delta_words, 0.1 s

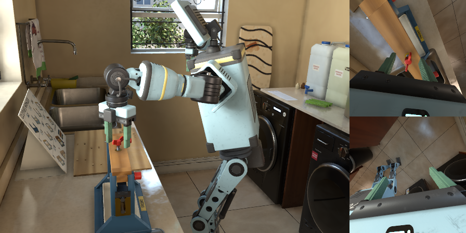R 106 372 2094, 0 100 0, 25 0 97, 110. L -169 416 996, -1 100 1, 85 1 -52, 62. Base. Camera 666, 1 31 95, 100 -3 0

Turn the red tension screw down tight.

R right 0 tipaway 0 L right 17 up 8 away 7 tipnear 1 ccw 3 open 4 B500500500
